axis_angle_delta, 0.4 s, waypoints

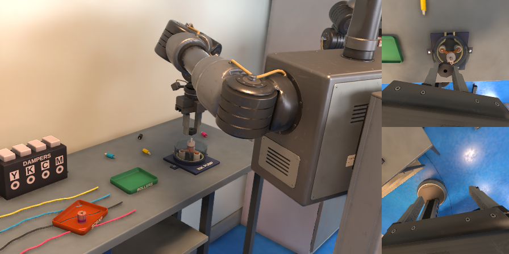R 426 -352 249, 0 0 -100, 0 -100 0, 110. L 611 42 125, -1 0 -100, 7 -100 0, 32. Base. Camera -562 768 700, 79 -49 -38, -50 -86 8

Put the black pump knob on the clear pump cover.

right position: 0.0 0.0 0.0
left position: 1.5 -1.2 -1.6; rotation: -0.02 -0.25 0.97 2.0; gripper: 2.8
